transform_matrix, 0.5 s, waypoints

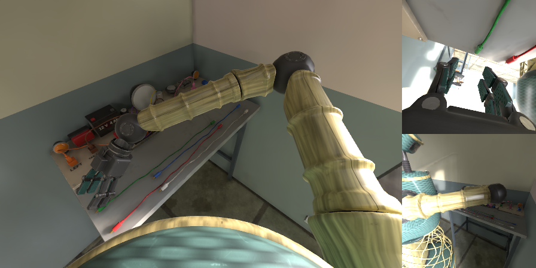R 320 327 77, -62 49 -61, -62 -79 -1, 54. Base. Camera 130 2 560, 68 2 -74, 3 -100 0
matrix: 0.488 -0.618 -0.617 0.320 -0.374 -0.786 0.492 0.327 -0.789 -0.009 -0.614 0.077; gripper: 0.054
base: 0.000 0.000 0.000

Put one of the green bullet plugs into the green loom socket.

matrix: 0.432 -0.658 -0.617 0.310 -0.385 -0.753 0.534 0.320 -0.816 0.006 -0.579 0.062
